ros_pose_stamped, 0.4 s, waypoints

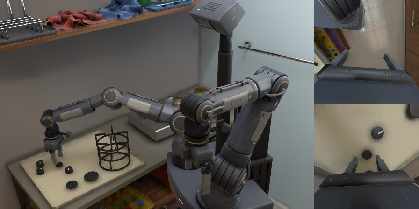R 634 -439 854, 0 0 -100, 44 90 0, 55. L 218 306 1168, 0 0 -100, 0 100 0, 110. Base. Camera 531 1015 1781, -25 -86 -44, -95 30 -5
right_pose: {position: {x: 0.6338, y: -0.4386, z: 0.8536}, orientation: {x: 0.225, y: 0.974, z: 0.000, w: 0.000}}
right_gripper: {position: 0.0545}
left_pose: {position: {x: 0.2185, y: 0.3061, z: 1.1684}, orientation: {x: 0.000, y: -1.000, z: 0.000, w: 0.001}}
left_gripper: {position: 0.1100}
base: {forward: 0.0000, left: 0.0000, turn_left: 0.000}

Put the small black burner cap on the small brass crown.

right_pose: {position: {x: 0.6336, y: -0.4391, z: 0.8232}, orientation: {x: 0.225, y: 0.974, z: 0.000, w: 0.002}}
left_pose: {position: {x: 0.2185, y: 0.3061, z: 1.1684}, orientation: {x: 0.000, y: -1.000, z: 0.000, w: 0.000}}
base: {forward: 0.0001, left: 0.0000, turn_left: 0.000}
